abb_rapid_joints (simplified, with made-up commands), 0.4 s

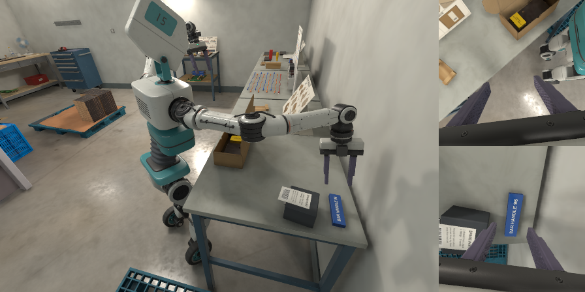R joints 116 77 -116 50 -100 91 -61, 364 -762 137, -8 -24 -97, 54 -83 16, 64. L joints 133 51 -98 89 -47 99 -39, 422 206 375, 3 -37 -93, -100 -8 0, 92. Torso joints 361. Base. Camera -293 -951 699, 47 68 -57, 80 -60 -6
T_ROB_R: MoveAbsJ [116.5,77.2,-115.8,49.7,-100.0,90.9,-61.3], v10, fine, tool0;
T_ROB_R: g_MoveTo 64.4;
T_ROB_L: MoveAbsJ [133.0,50.9,-97.9,88.9,-47.1,98.7,-38.5], v10, fine, tool0;
T_ROB_L: g_MoveTo 91.9;
Set_torso [361.3];
Set_base [0.0,0.0,0.0];

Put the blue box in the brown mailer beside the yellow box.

T_ROB_R: MoveAbsJ [100.4,73.0,-116.4,41.3,-89.7,77.7,-63.9], v300, fine, tool0;
Set_base [0.0,-0.1,0.0];
